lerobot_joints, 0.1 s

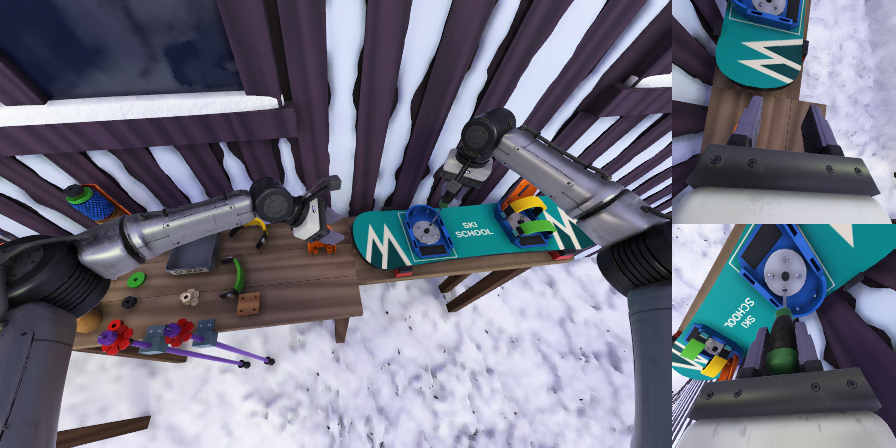R joints 86 47 -81 76 86 -95 61, 616 -361 220, -1 0 -100, 54 84 -1, 29. L joints 87 27 -95 95 109 -44 -32, 536 -35 207, 0 -71 -71, -100 0 0, 50. Torso joints 304. Base. Head -6 55. Camera 232 -8 663, 57 -6 -82, -11 -99 0
{"right_j1.pos": 85.9, "right_j2.pos": 47.1, "right_j3.pos": -81.2, "right_j4.pos": 75.9, "right_j5.pos": 85.9, "right_j6.pos": -95.3, "right_j7.pos": 61.1, "right_grip.pos": 31, "left_j1.pos": 87.3, "left_j2.pos": 27.0, "left_j3.pos": -94.6, "left_j4.pos": 95.1, "left_j5.pos": 109.0, "left_j6.pos": -43.6, "left_j7.pos": -31.8, "left_grip.pos": 53, "t1.pos": 304.1, "forward.pos": 0.0, "left.pos": 0.0, "turn_left.pos": 0.0, "pan.pos": -6.1, "tilt.pos": 55.0}

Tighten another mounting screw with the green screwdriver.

{"right_j1.pos": 85.7, "right_j2.pos": 47.3, "right_j3.pos": -81.1, "right_j4.pos": 76.4, "right_j5.pos": 85.6, "right_j6.pos": -94.8, "right_j7.pos": 90.9, "right_grip.pos": 0, "left_j1.pos": 87.3, "left_j2.pos": 27.1, "left_j3.pos": -94.6, "left_j4.pos": 95.2, "left_j5.pos": 109.0, "left_j6.pos": -43.6, "left_j7.pos": -31.8, "left_grip.pos": 53, "t1.pos": 304.0, "forward.pos": 0.0, "left.pos": 0.0, "turn_left.pos": 0.0, "pan.pos": -6.2, "tilt.pos": 55.0}
